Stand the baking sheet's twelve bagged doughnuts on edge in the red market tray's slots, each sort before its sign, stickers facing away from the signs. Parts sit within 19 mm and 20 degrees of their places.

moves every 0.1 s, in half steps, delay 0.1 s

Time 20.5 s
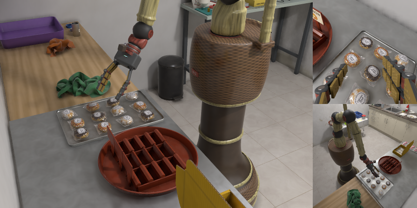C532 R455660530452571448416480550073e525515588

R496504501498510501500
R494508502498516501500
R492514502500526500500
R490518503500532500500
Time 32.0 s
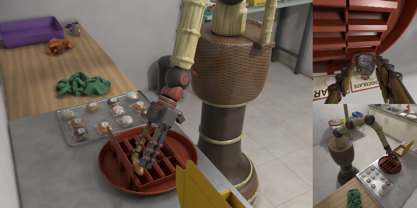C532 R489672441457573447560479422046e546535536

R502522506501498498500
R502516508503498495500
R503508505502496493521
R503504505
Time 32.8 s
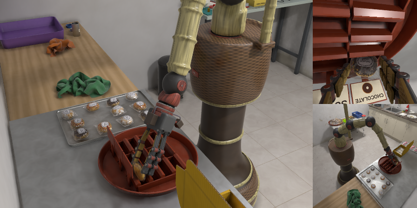C532 R489677441461576448561479424065e544540535

hold
hold
hold
hold
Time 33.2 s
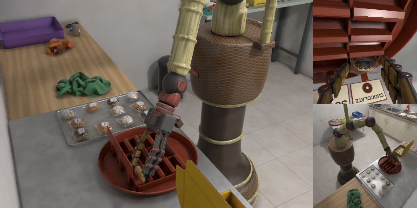C532 R489677441461576448561479424067e544540535

R502494506
R504486509
R507474513499502498500
R512456513
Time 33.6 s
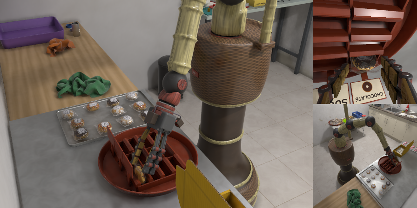C532 R489676442461576448561479424067e544539535

R514444515497504497500
R511446524491520490500
R502458539482538478506
R493472558473558468500
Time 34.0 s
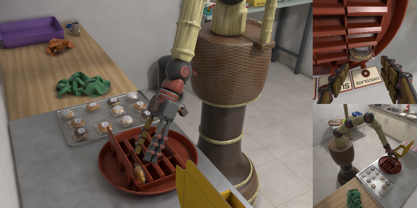C532 R492665446460576448547468418067e547528540

R485480576467570461500
R482490596462576458500e490478532
R479492607461576461500e486476533
R477498618460576459500
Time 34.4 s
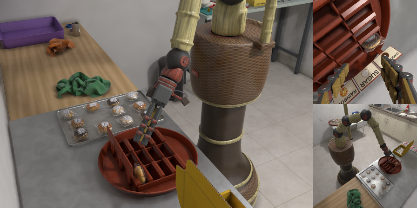C532 R488663461456575450497443418070e547523546

R476498620458578459500
R475504626454582458500
R474508629452584459500
R475514631449586457500
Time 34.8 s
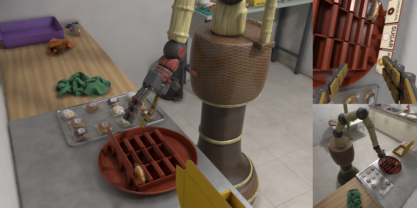C532 R483663486451573453440433457073e544518556

R474518627450586459500
R476522620448584460500
R480524605447584462500
R483524585449580464500
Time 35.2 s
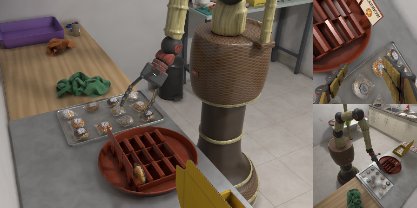C532 R478668511446572457416452525073e539518566

R488524563455570471500
R492520541465552478500
R498518523478532487500
R499510511490516494500
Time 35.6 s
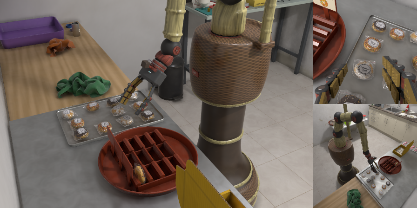C532 R476674523442572461432484572073e534523569

hold
R501496502
hold
hold
hold
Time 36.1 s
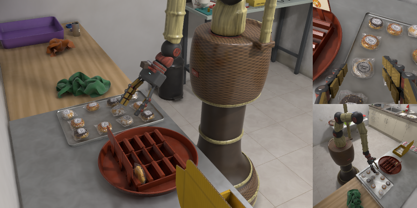C532 R476674523442572462434485574073e534523569

hold
R500498500
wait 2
R503496503
hold
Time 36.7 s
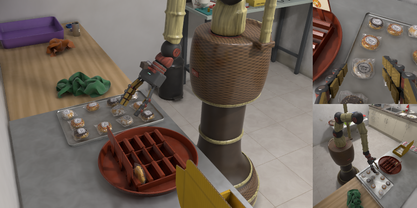C532 R476675523442572462434485573073e534523569

R501498502
R493514498
R488532493
R488546493
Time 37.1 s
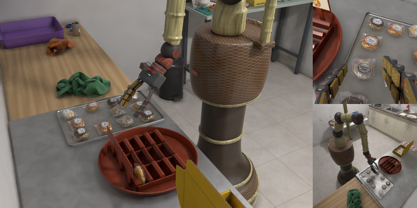C532 R475677522442572462434485573073e534525568

R488544495498500501496e473548476
R496534499e478538481
R501518502e488526487
R502506501e494514493
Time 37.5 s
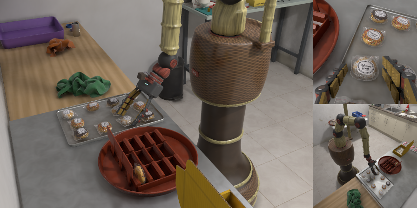C532 R473686521442572462434485574072e529534564

Re495508497
hold
R501496502500500500475
hold
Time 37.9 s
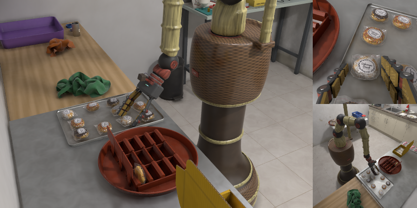C532 R473687521442571462434485574068e529534564

hold
R501496504
hold
hold
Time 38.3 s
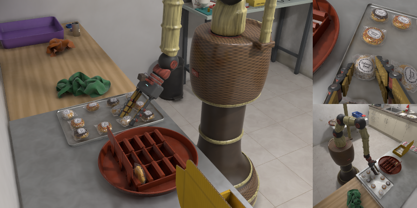C532 R473686521442572462434485574045e529534564

R501496502
R501484502
R502468501
R509450494500498500500
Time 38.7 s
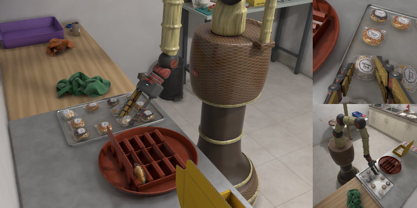C532 R473685521442572462434485574044e529534564

R518442483500494500500
R526444466500492500500
R534454458500490500500
R532466458500490500500
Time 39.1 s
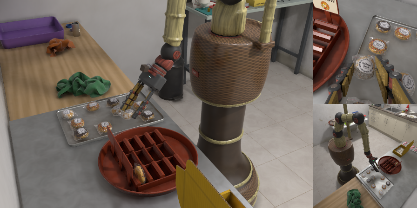C532 R477674516443572459431485571044e535525566

R525478469500492500500
R515490486
hold
hold
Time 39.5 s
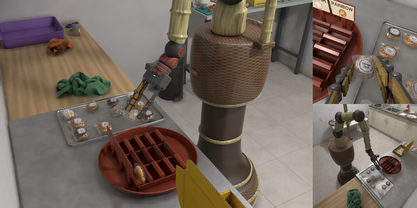C532 R481671510445572457428485568044e539521565

hold
R501496502
hold
hold
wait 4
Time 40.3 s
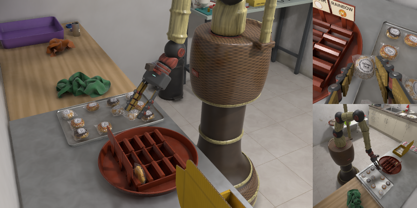C532 R481671510445572457428485567044e539521565

R502496499503492503500
R501496496511482510500
R500494484524464521500
R500492467537446532500
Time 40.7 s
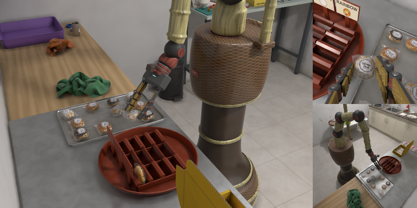C532 R481671509446571456423478560044e539521565

R501490448548432539500
R499486434551424543500
R499486426551422544500
R500486421551422544500
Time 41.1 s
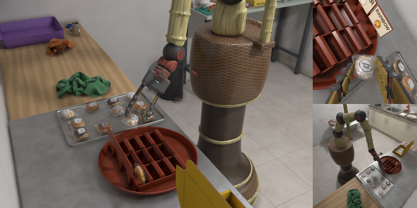C532 R481670497448572454418443505045e540522561

R500486421552420546500
R499484419550420547500
R500484421548420547500
R500484421546420548500
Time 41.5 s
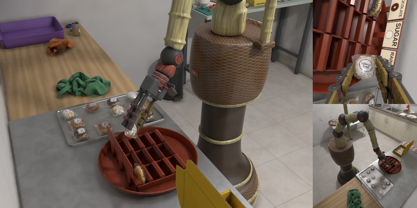C532 R481668480451572451456431443044e541523555

R501486425546420550500
R501486432546422550500
R500488444544424548500
R501494458539428546500
